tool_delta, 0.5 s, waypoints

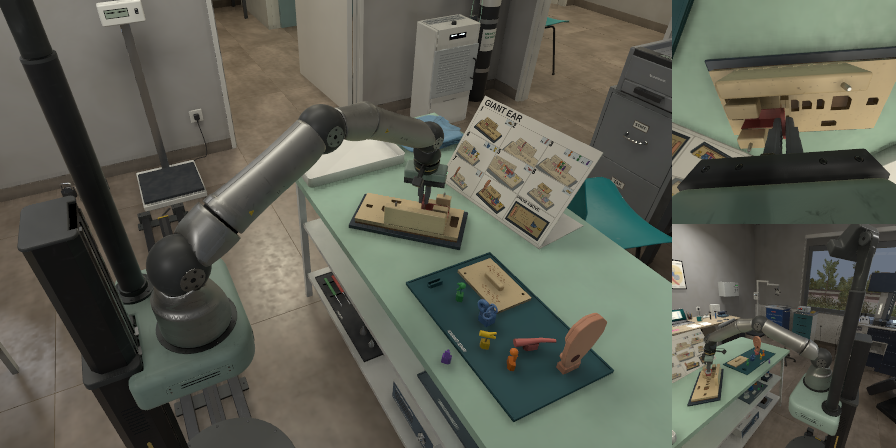R 234 820 1124, 6 98 16, -95 1 31, 5. Base. Camera 920, -1 63 78, 100 2 0

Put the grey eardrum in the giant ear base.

R502500512500500501495 B500500500
